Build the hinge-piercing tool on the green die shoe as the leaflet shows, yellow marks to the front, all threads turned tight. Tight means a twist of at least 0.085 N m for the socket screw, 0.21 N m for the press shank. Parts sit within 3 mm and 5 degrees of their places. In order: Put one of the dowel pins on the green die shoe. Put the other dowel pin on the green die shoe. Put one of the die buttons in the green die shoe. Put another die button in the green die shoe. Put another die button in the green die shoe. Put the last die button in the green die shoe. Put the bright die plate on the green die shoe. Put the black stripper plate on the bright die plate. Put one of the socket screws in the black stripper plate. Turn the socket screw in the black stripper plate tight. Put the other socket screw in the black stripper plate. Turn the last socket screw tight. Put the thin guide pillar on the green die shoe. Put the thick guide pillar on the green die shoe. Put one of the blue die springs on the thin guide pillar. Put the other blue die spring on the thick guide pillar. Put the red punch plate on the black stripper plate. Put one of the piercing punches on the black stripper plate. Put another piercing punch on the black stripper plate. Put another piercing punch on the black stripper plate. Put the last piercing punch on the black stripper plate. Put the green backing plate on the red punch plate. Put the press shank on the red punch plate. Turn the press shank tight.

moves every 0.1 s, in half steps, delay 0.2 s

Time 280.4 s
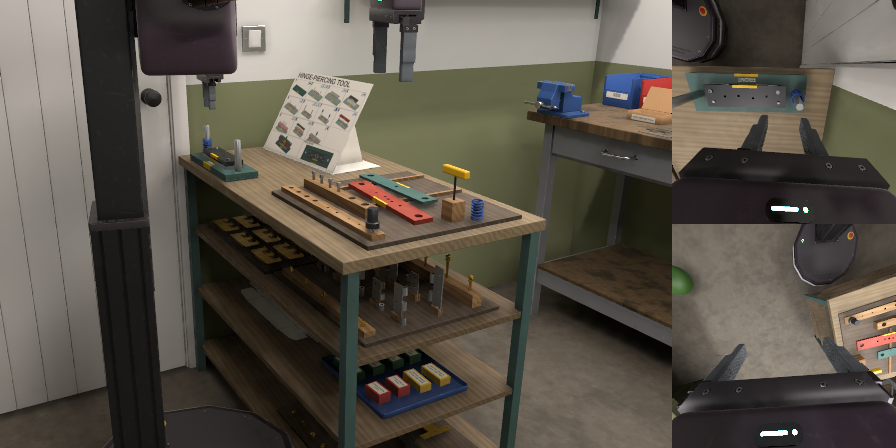C519 R519537525500600500477500597110e457454485 L410594793500600500460500592045e394495725

B508481429
B508481426
B508481426
B507481429
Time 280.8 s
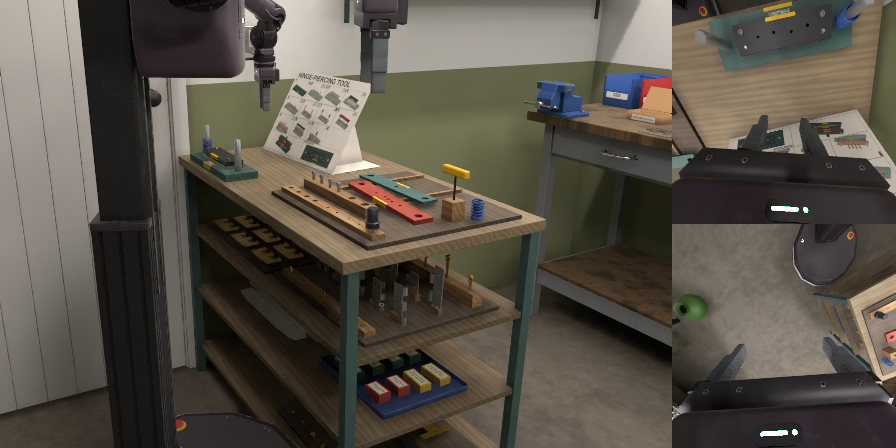C519 R507538497500600500498500600110e437454471 L457594782500600500480500598045e428496719

B507482434
B507484441
B506487450
B504490461
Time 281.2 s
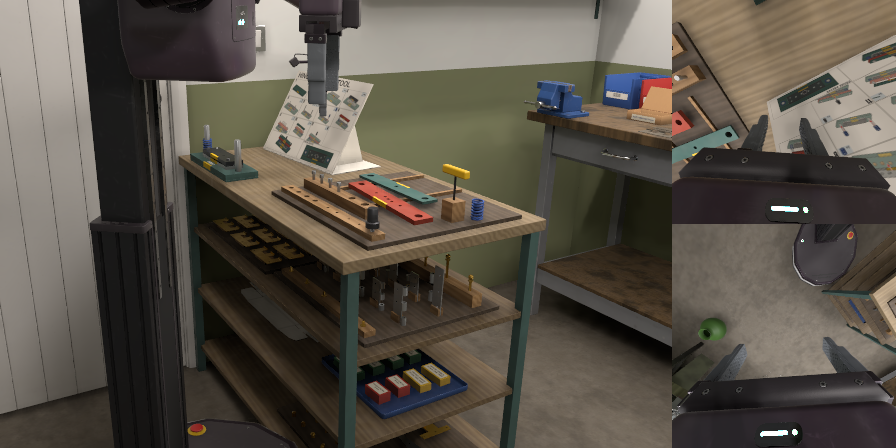C519 R489538473500600500519500598110e416454462 L499594762500600500501500600045e457496707

B503493474
B502497487
hold
hold
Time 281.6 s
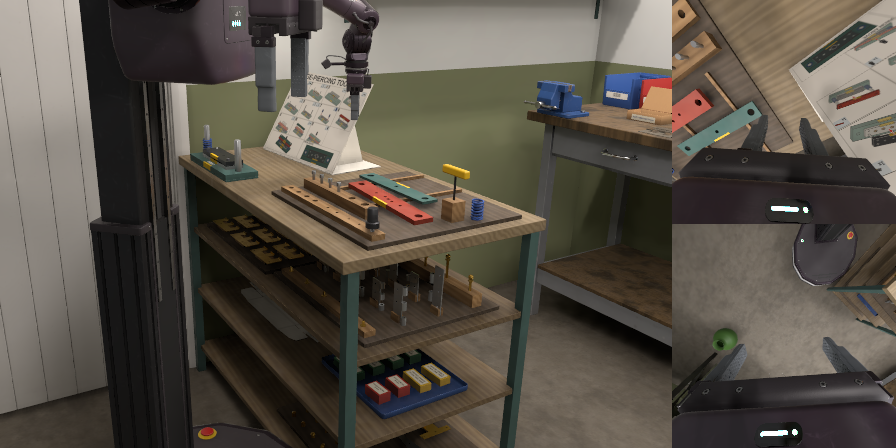C519 R480538464500600500527500596110e406454460 L515594751500600500510500600045e469496700

hold
hold
L499496494
hold
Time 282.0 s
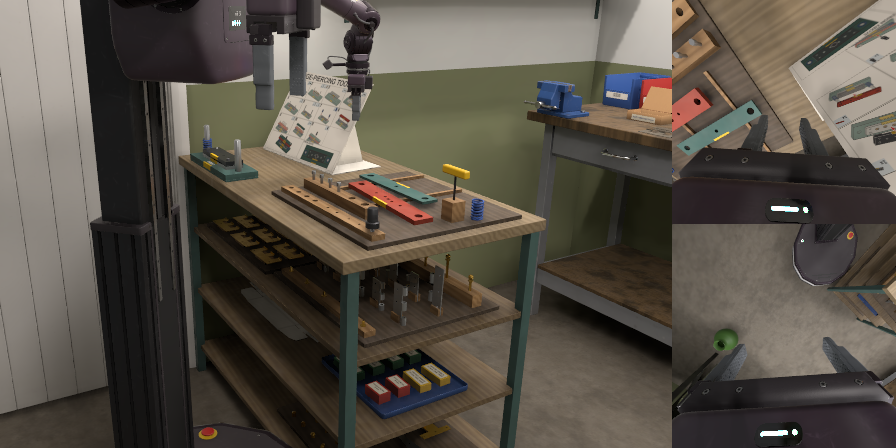C519 R480537465500600500527500596110e407454460 L515594752500600500509500600045e469496700

hold
hold
L499500496500502500500
L510502481500512500500
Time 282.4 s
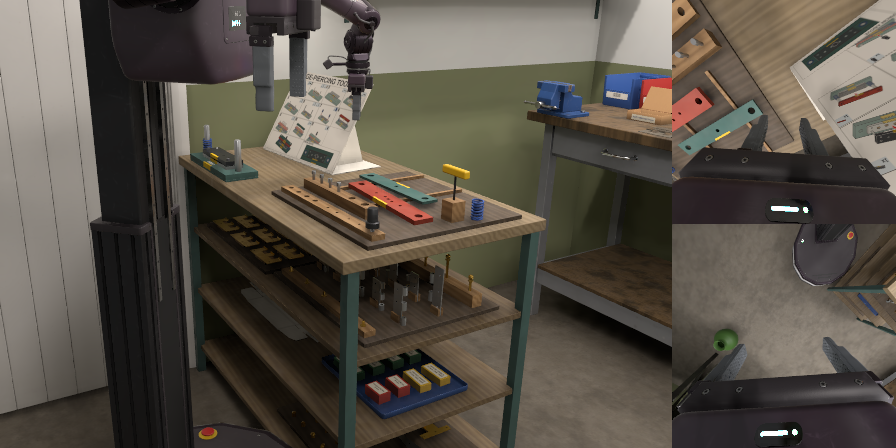C519 R480538465500600500527500596110e407454460 L515594751500600500509500600045e469496700

L524506460498526498500
L542512431496544499500
L557516407496560499500
L564520395496568499500
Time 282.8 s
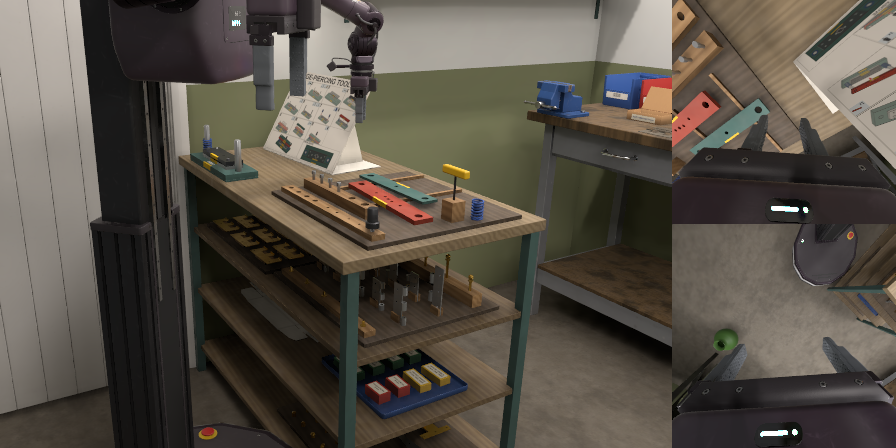C519 R480537465500600500527500596110e407454460 L521596743500600498529502596045e469495700

L566522393496568499500
L566522393496570499500
L566522393494570499500
L566522393494570499500
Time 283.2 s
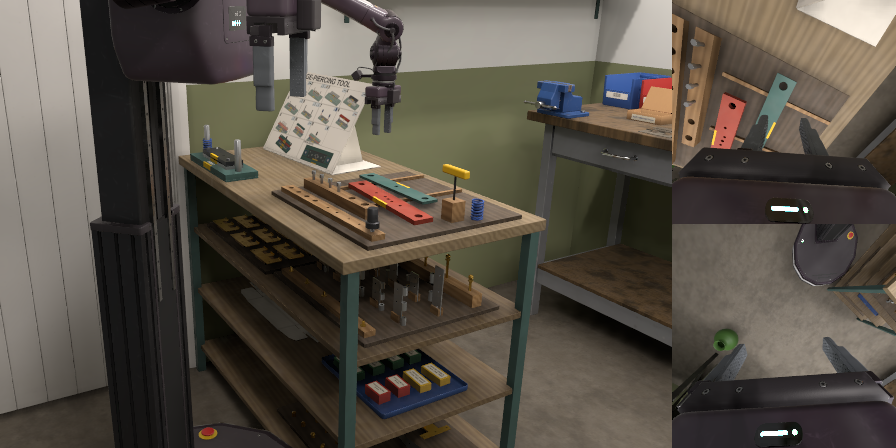C519 R480538465500600500527500596110e407454460 L536601720499600495573504568045e475497699

L566522393495570497500
L566522393495570497500
L566520393494570499500
L566520393494570499500e579526451
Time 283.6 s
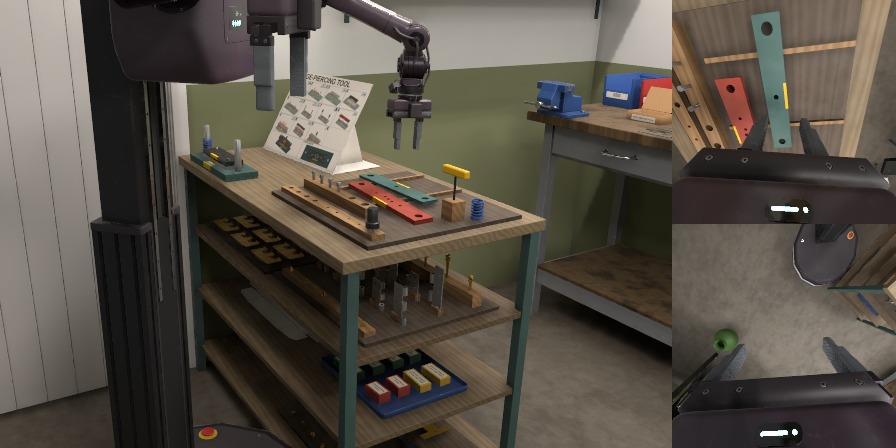C519 R480537465500600500527500596110e407454460 L551607696496600492598505520045e488504694

L566522393495568497500
L566520393495570497500
L562522395496570499500
L564522395496570499500
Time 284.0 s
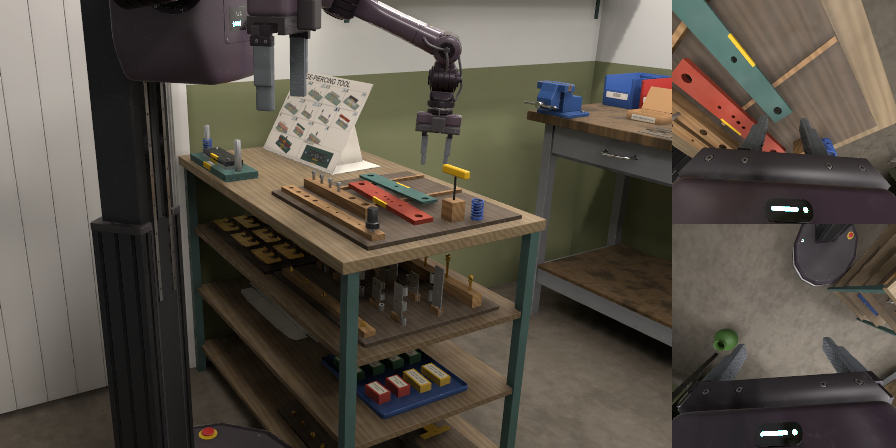C519 R480537465500600500527500596110e406454460 L566612673492599491594504466045e505510682

L564520395496568499500
L557518407495560497500
L548516423495552497500
L531510448498538498500
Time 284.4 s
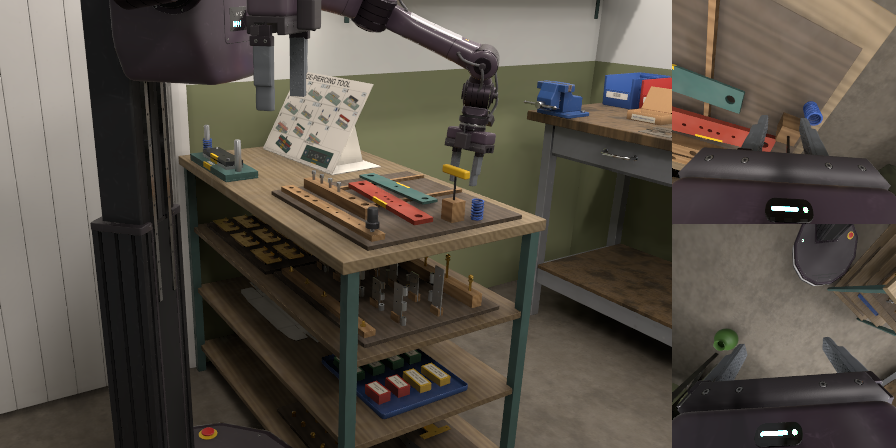C519 R481538464500600500527500596110e406454460 L581617650488599492566502425045e522515659

L519504465500524498500
L507500484500510498500
hold
hold
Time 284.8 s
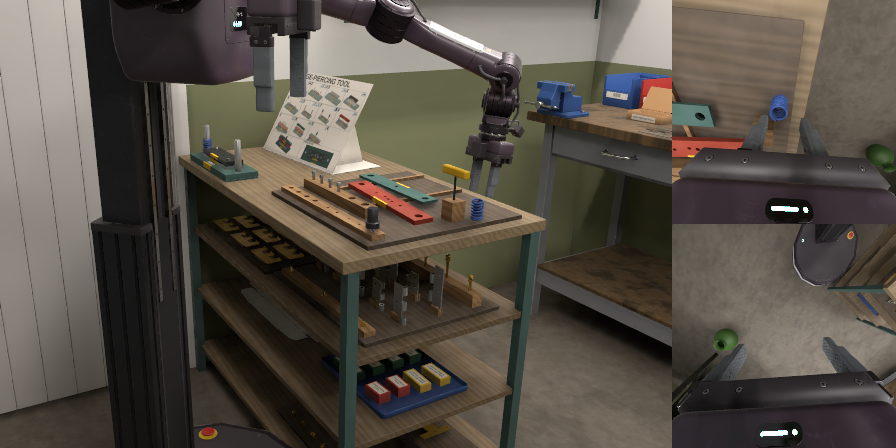C519 R480538464500600500527500596110e406454460 L587619642488599493549500413045e527518642

L494498501500500500500
L494498501
hold
hold
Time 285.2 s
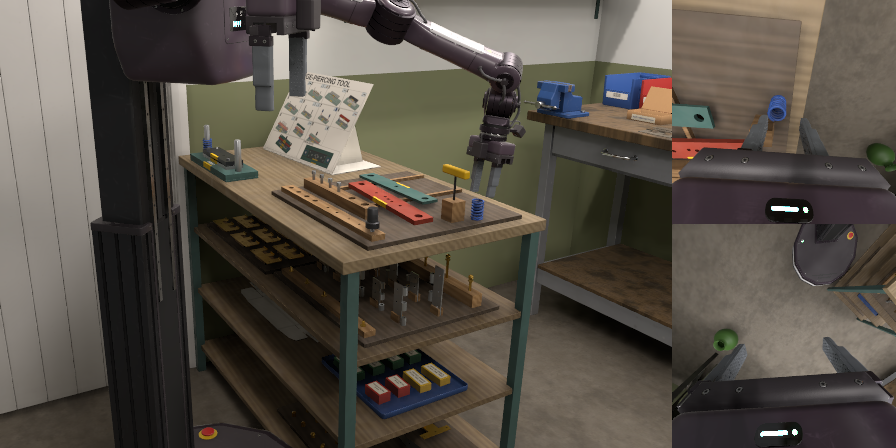C519 R480538465500600500527500596110e406454460 L587619642488599493549500413045e527519641

hold
hold
L492496502
hold
hold
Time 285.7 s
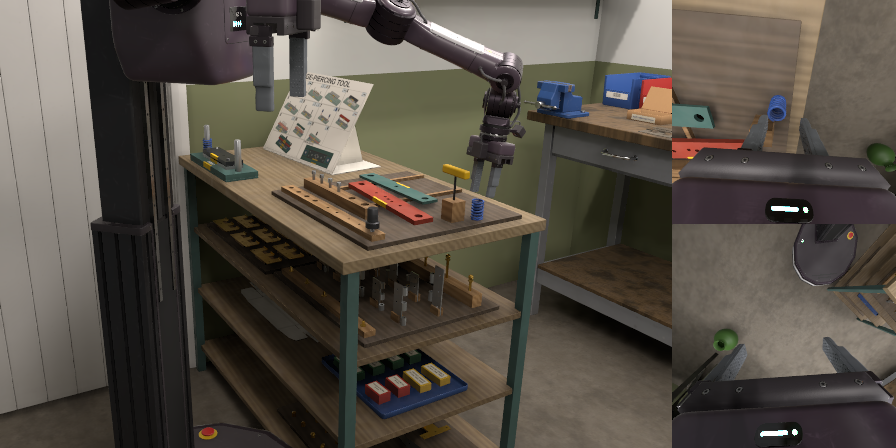C519 R480538464500600500527500596110e406454460 L587619642488599493549500413045e527518642

hold
L489508507
L485518514
L487528513
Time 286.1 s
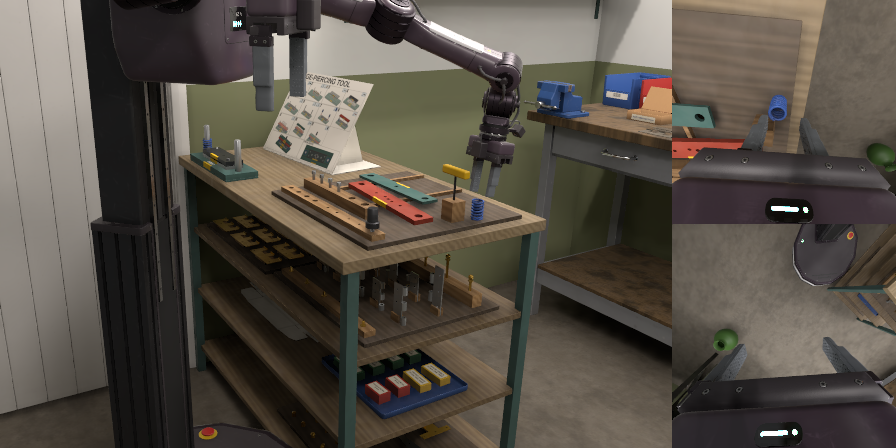C519 R480538464500600500527500596110e406454460 L587619642488599493549500413045e527519643

L492534508
L494532501
R498500498 L495522497500500498460
L494508499500500498460
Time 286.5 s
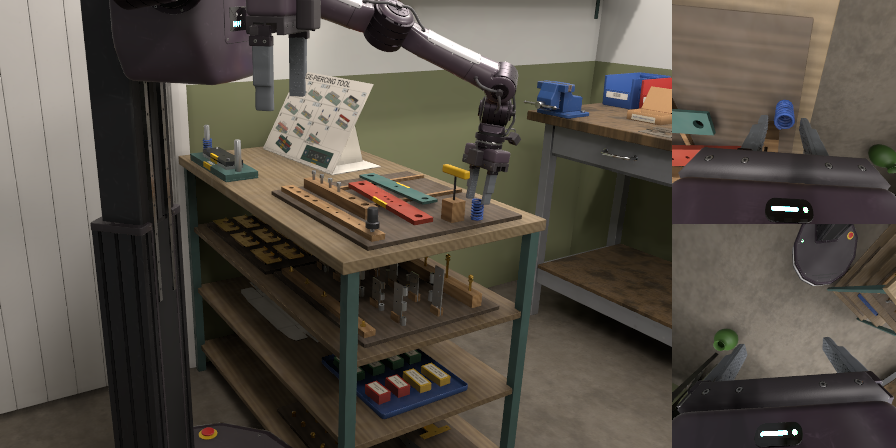C519 R480537465500600500527500596110e406454460 L585626645487599493549500413045e526525637

L492500502500500500460
L494498501
L496498499500502500461
hold
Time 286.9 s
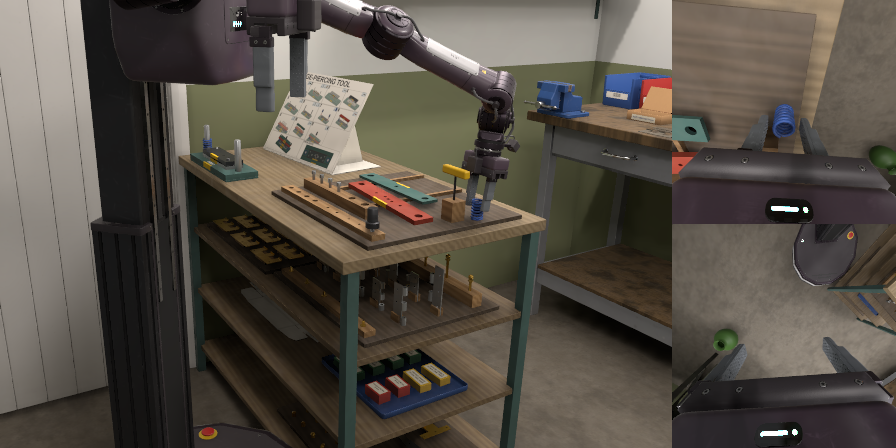C519 R480538464500600500527500596110e406454460 L585628644488599493549500413032e525526636

L494494499e502492508
L493482504e505474532
L489466513e502462555
L474454539500498500500e490452589
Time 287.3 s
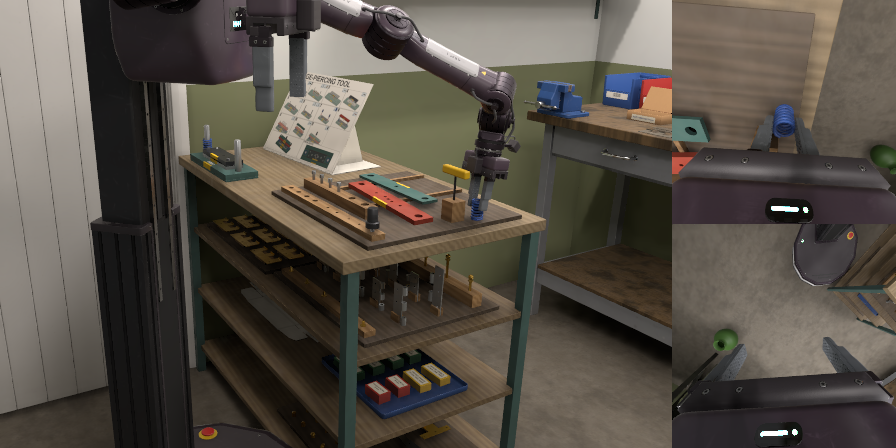C519 R480538464500600500527500596110e406454460 L585628644487599493548500412030e526523639

L454450566500496500500e472452617
L432454581500486500500
L418462580498474500500
L405472571498456500500
